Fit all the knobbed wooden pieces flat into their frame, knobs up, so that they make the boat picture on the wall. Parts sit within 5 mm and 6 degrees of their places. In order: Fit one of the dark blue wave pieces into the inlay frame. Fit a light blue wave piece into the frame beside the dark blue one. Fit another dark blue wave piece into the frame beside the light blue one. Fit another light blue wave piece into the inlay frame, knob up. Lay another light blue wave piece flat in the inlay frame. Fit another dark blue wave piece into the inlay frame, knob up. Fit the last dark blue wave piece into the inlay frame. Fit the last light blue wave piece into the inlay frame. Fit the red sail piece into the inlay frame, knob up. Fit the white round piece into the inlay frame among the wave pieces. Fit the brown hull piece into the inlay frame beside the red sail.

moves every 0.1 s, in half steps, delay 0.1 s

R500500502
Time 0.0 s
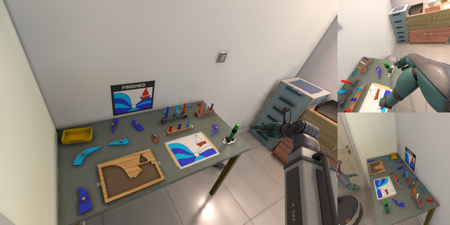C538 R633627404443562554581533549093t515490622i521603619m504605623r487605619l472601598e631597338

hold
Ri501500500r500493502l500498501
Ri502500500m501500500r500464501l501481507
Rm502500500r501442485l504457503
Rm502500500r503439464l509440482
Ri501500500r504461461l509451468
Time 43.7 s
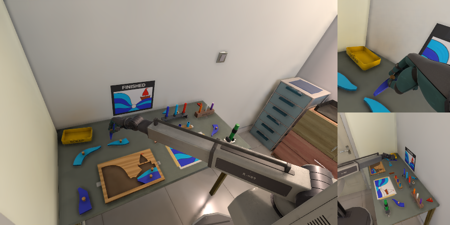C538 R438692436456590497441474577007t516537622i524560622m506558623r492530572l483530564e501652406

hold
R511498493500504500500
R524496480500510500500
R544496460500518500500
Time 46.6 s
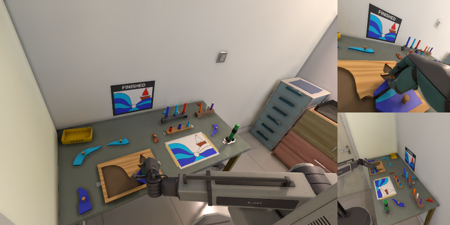C538 R496700379466588532520473594007t516537622i524560622m506558623r492530572l483530564e535657335

R504510496507500507500
R504508498
R502504500502500502500
R502502500
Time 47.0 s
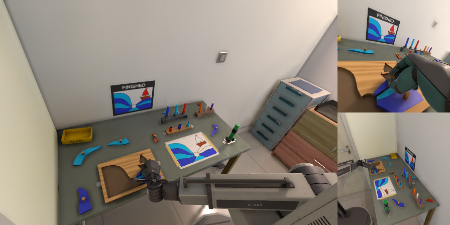C538 R496702379463586536521470593007t516537622i524560622m506558623r492530572l483530564e536660333

R504502498
R504502496498500500500
R504502498496500498500
R502502502493500493500
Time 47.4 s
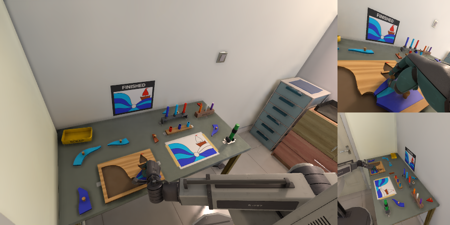C538 R496702378463586536522471593007t516538621i524560622m506558623r492530572l483530564e537661332

R499502508489500489500
R497502510489500489500
R499500508491500493500
hold
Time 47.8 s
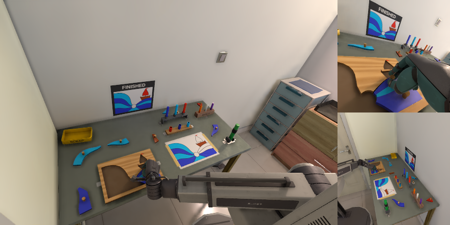C538 R496703378468590530520475595006t516538621i524561622m506558623r492530572l483530564e534659334

hold
hold
R500498502t500502500m500499500r500500499
Rt501500500i500501500m500499500r500500501l499500500
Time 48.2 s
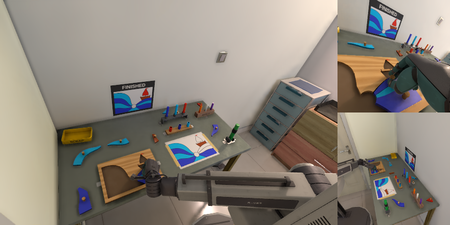C538 R496703379469591528520477595006t516538621i524561622m506558623r492530572l483530564e534658335

R502498502t500499500m500501500r499500500l499500500
R502496502i500501500r500500499l501500500
Rt500499499i500501500m500502499r500500499l501500500
R502496502t500499500i500502501m500502500
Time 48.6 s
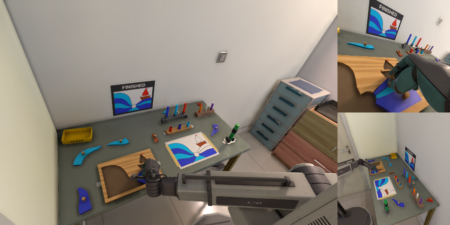C538 R496703379469591528520477595009t516536622i524562623m506559623r492530572l482530564e534657335

R502492502t500495500i500505500m500505500r500500501
R502488502t499491500i500508500m500509500r500501503l500501503
R500478502t499491500i500507500m500509500
R500470502i500504500r500501503
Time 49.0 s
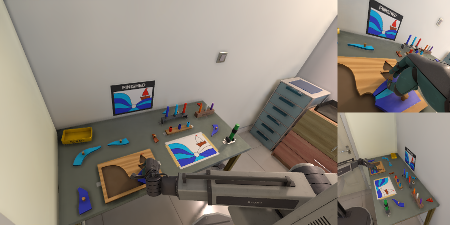C538 R496701379469591528520477595022t515530621i524568624m506566623r492530574l482530565e534656335

R502466502t500496500r499501503l500501502
R502468502l500501502
R502478502l500502504
Rl500501502
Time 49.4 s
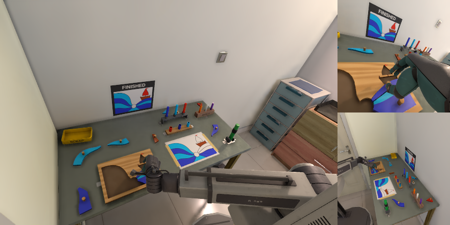C538 R496694379469591528520477595030t515525621i524570623m506570623r491531577l482531568e534651335

Rl500501502
hold
B500501500
B503508500
B507521500
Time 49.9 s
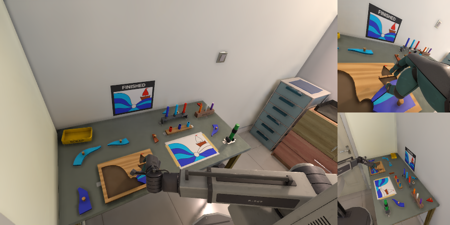C538 R496694379469591528520477595030t515525621i524570623m506570623r491531578l482532570e534650335

B512536500
B516547500
B518553500
B518554499
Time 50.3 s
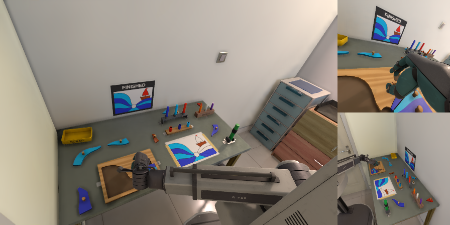C538 R479694381469591528520477595030t515525621i524570623m506570623r491531578l482532570e520650337

B516549499
B513540500
B509527500
R506496503500500500500
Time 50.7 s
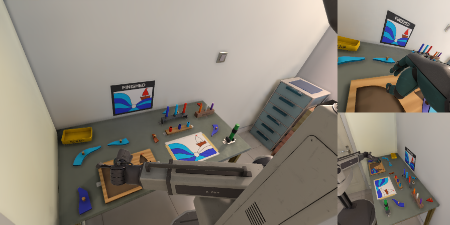C538 R459694384469591528520477595030t515525621i524570623m506570623r491531578l482532570e499650340

R504498502
hold
hold
hold
